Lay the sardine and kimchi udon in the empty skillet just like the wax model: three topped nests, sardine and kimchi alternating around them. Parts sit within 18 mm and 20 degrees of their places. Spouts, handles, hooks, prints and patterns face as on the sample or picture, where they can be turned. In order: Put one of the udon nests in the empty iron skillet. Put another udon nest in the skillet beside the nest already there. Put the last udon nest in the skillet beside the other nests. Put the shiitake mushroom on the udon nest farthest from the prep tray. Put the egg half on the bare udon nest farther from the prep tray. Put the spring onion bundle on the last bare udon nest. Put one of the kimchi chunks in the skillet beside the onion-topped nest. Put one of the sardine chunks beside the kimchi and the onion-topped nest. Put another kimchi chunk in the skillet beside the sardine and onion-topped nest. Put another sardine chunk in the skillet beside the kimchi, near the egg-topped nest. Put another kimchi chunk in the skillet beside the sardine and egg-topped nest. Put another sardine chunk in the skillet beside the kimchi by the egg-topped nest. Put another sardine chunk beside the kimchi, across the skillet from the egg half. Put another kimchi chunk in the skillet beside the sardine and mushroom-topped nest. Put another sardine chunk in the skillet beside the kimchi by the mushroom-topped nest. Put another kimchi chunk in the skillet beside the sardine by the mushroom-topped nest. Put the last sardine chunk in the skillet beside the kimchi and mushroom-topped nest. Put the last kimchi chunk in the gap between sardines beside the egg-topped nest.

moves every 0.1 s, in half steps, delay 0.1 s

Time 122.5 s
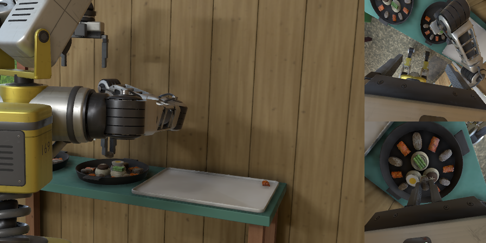C509 R441587624499600499430499429021e493544572 L428514593500600500600500493110e368487564

R456538567502514499500
R471556549502512499500
R486556526
R498544511
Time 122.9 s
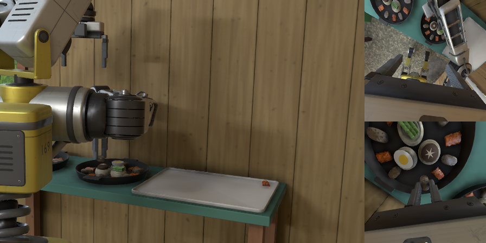C509 R432596636500600499423499436021e473544576 L428514593500600500600500493110e368487564

R503528503
R503518501503500501508
R500508500
R500504500500500500500
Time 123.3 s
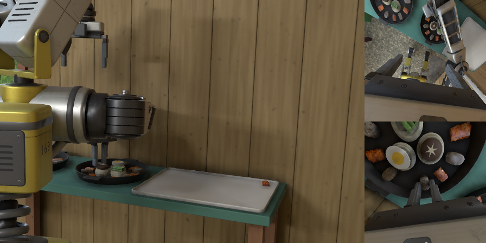C509 R432601637499600500423500436029e471546576 L428514593500600500600500493110e368487564

hold
hold
hold
R500488500
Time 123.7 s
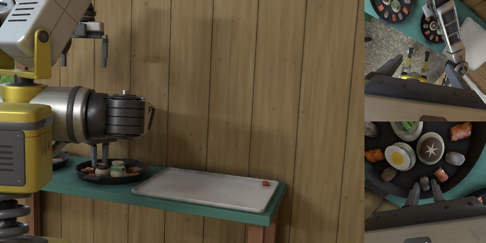C509 R432601637500600500423500436029e471547576 L428514593500600500600500493110e368487564

R504472499
R518452496503504501500
R536442493503508503506
R567454484503512503500
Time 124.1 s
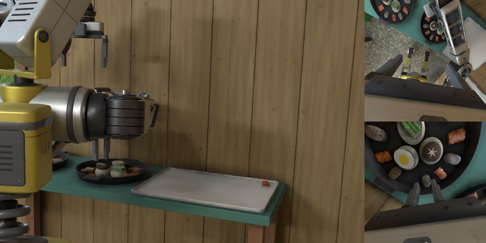C509 R434594636499600501422500438029e474544576 L428514593500600500600500493110e368487564

R590472478506514504500
R603490473506516504500
R605498473506516504500
R605500473506516504500
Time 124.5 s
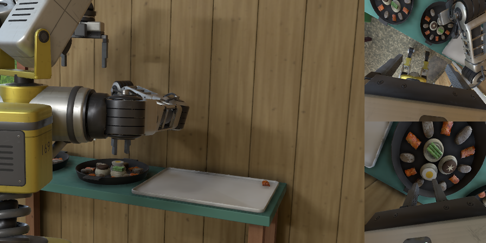C509 R454589631496600506416500446035e495544572 L428514593500600500600500493110e368487564

R606502475506516504500
R606500475506516504500
R606500475506516504500
R606500475505518502500
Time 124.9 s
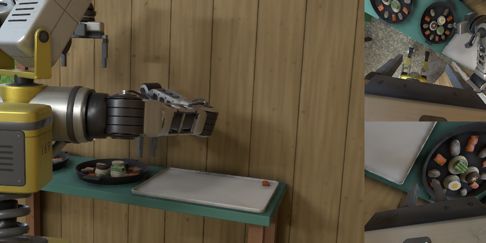C509 R476589626494599511410500457035e515546561 L428514593500600500600500493110e368487564

R606500475507518502500
R605500473507516502500
R605500473508516504500
R606502475508516504500
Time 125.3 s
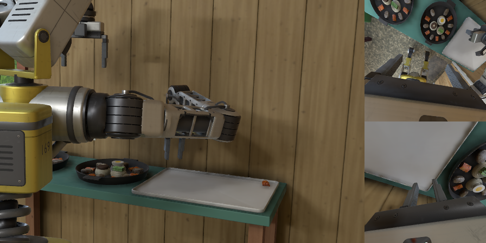C509 R499589620494598517405500468035e528546547 L428514593500600500600500493110e368487564

R606500475507516502500
R606500475507516502500
R608500474507516502500
R608502474507518502500
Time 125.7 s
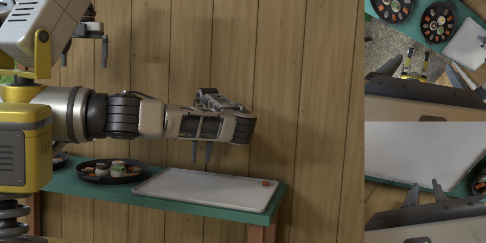C509 R521589615494597524402499480035e537545533 L428514593500600500600500493110e368487564

R608500474508518499500
R608500474508516499500
R608500474508516499500
R606500475509518501500
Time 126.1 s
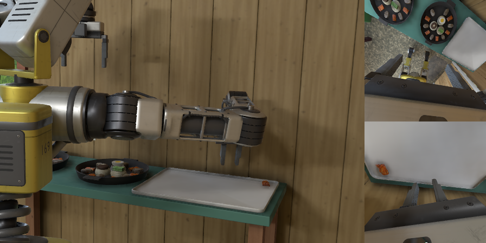C509 R544589609497595530400500492035e541543522 L428514593500600500600500493110e368487564

R603502473509516501500
R597508476506516500500
R584516478506514498500
R551524488504508499500
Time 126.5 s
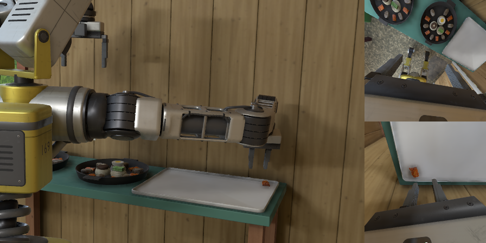C509 R566590604501594535400499504035e543542517 L428514593500600500600500493110e368487564

R519530495
R503526501
R499516503
hold
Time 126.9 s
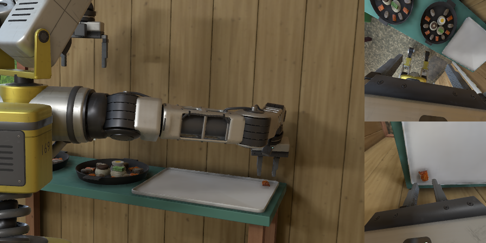C509 R570595603502593536400500506035e543543516 L428514593500600500600500493110e368487564

hold
R500500500
hold
R500502500
R500510500500502500500
R500518500
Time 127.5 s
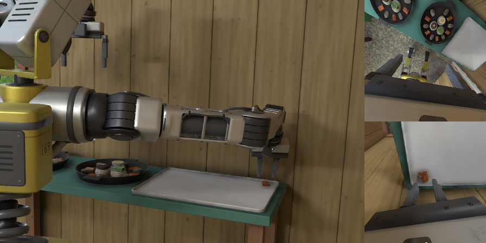C509 R570596603502593536400500507035e543544516 L428514593500600500600500493110e368487564

R498524501500502500500
R497524499500502500497
R500518500
R502512499
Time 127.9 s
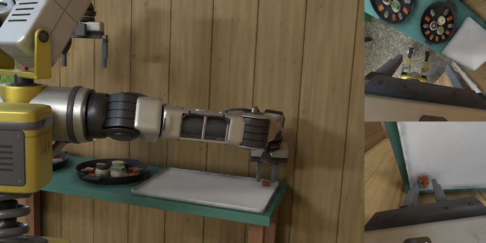C509 R570600603503593536400500508035e542545516 L428514593500600500600500493110e368487564

R500506500500500500497
hold
R500500500500500500497
hold
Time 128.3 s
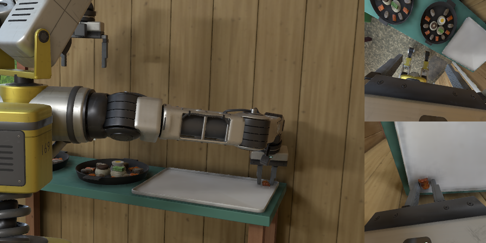C509 R570602603503593536400500508029e542545516 L428514593500600500600500493110e368487564

R500500500500500500497
hold
hold
hold
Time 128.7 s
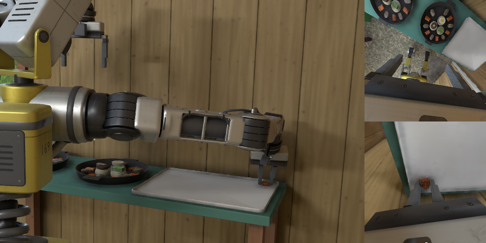C509 R570602603503593536400500508024e542545516 L428514593500600500600500493110e368487564

hold
R500486500
R498470501
R485448505500498500500
R464436511500496500500
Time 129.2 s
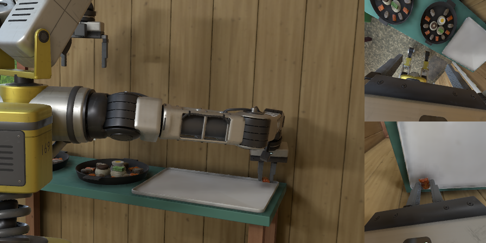C509 R569596604502593536400500508024e543544516 L428514593500600500600500493110e368487564

R433446520500496500500
R406468528500496500500e500490506
R393488532500494500500
R391496533500494500500
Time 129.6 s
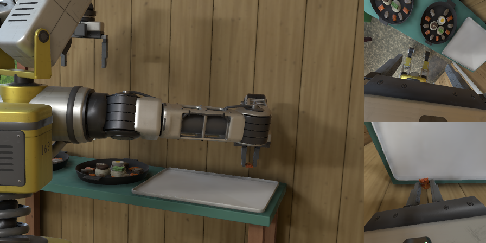C509 R554588608502593536400500505024e543542516 L428514593500600500600500493110e368487564

R389502534498494501500
R389500534500494500500
R389500534501492502500
R391500533501494502500
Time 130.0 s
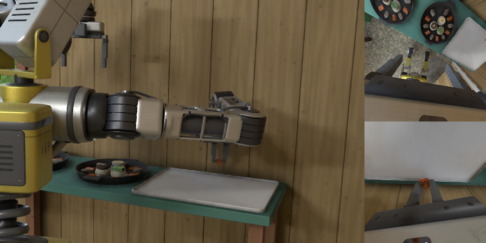C509 R530588615500593536400500500024e541544523 L428514593500600500600500493110e368487564

R391500535500494500500
R391500533500494500500
R389500534500494500500e467506563
R391500533500494500500e462506565
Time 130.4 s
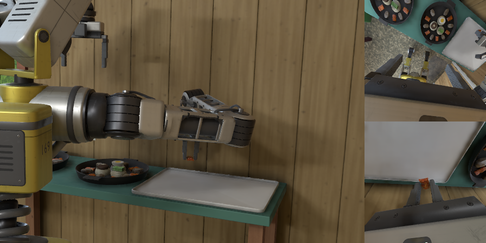C509 R507588622498593536400500496024e536547534 L428514593500600500600500493110e368487564

R391500533500492500500e456506567
R391502533501494502500e450506567
R391500533501494502500
R389498534500494500500
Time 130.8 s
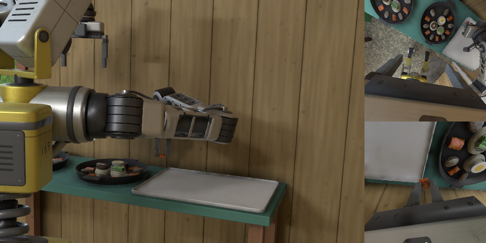C509 R481588630496593536400499491024e524548552 L428514593500600500600500493110e368487564

R389500534500494500500
R391500533500494500500
R393504532500494500500
R394512532500494500500
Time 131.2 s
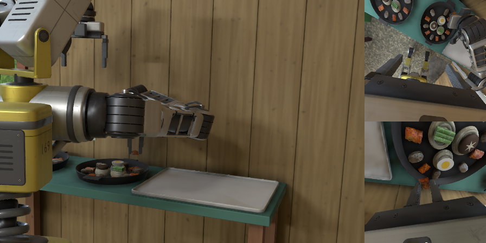C509 R460588636495593535401500487024e512548562 L428514593500600500600500493110e368487564

R412534527503494501500
R435554519503496501500
R465558510
R489544504500498500500
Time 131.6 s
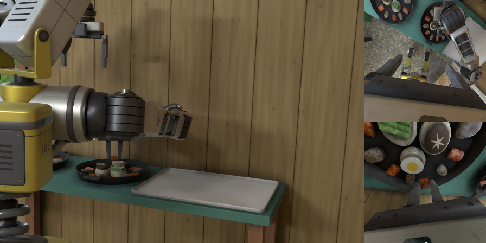C509 R443597641494593536401500483024e497551569 L428514593500600500600500493110e368487564

R501528502
R500518500500500500506
hold
hold
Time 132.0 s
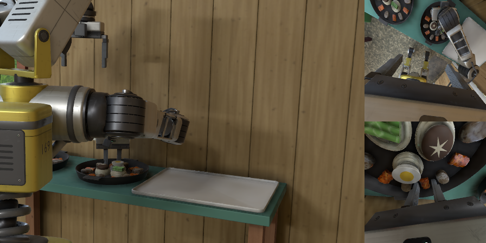C509 R442602641494593536401500483030e495554569 L428514593500600500600500493110e368487564

hold
R502500499
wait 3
R500490500
R500476500
R500454500
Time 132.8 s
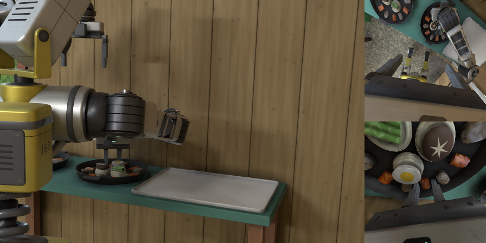C509 R443602641494593536401500483030e495554569 L428514593500600500600500493110e368487564

R499438498
R499424496496496499500
R496422495489492498540
R494430496482488496540
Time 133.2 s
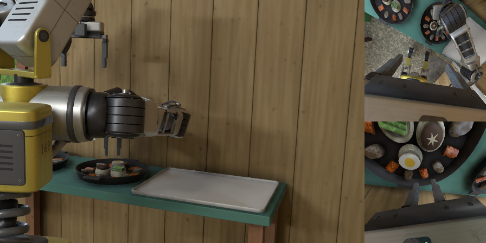C509 R442589641493594535402500482030e496548571 L428514593500600500600500493110e368487564

R494440494476484494540
R494444489474480492540
R491446488474480492500
R490450484476480492500
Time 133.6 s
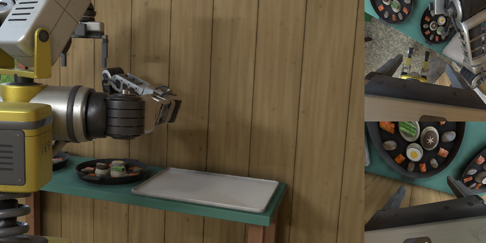C509 R441575640495598519404500471110e488538574 L428514593500600500600500493110e368487564

R488456485478482491500
R491468486483488493500
R494478489490494495500
R497490492
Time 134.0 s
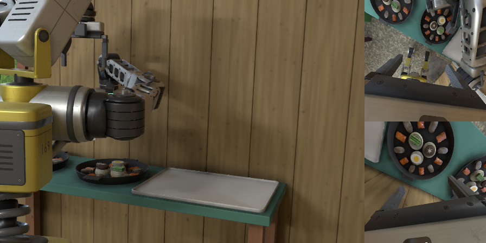C509 R439566636499600501409499459110e475529576 L428514593500600500600500493110e368487564

hold
R500500500500500500500
hold
hold
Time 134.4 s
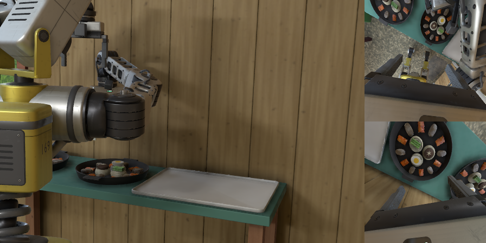C509 R439565636500600500409500458110e475529576 L428514593500600500600500493110e368487564

hold
hold
hold
hold
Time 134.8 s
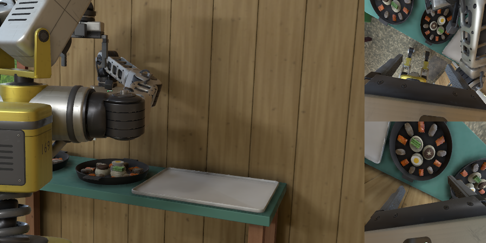C509 R439565636500600500409500458110e475529576 L428514593500600500600500493110e368487564

hold
hold
hold
hold
